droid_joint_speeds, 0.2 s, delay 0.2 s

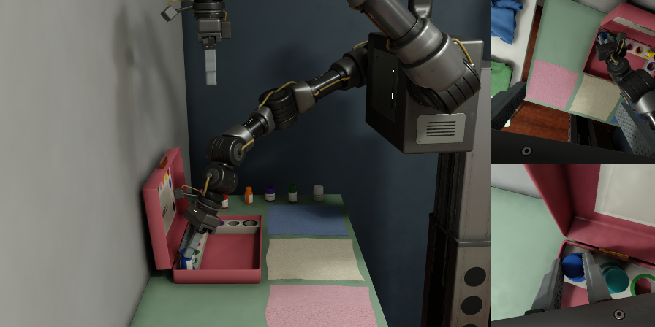R joints 71 -17 -103 33 -43 -17 113, 674 113 82, 46 21 -86, 40 -91 -1, 24. L joints 139 7 -142 64 -80 61 128, 587 237 557, 0 0 -100, 0 -100 0, 110. Torso joints 878. Camera 575 1427 723, -5 -95 -30, -100 6 -2

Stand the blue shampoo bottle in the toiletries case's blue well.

[-0.02, 0.00, -0.01, -0.03, 0.02, 0.01, -0.02, 0.80, 0.00, 0.00, 0.00, 0.00, 0.00, 0.00, 0.00, 0.00, 0.000]
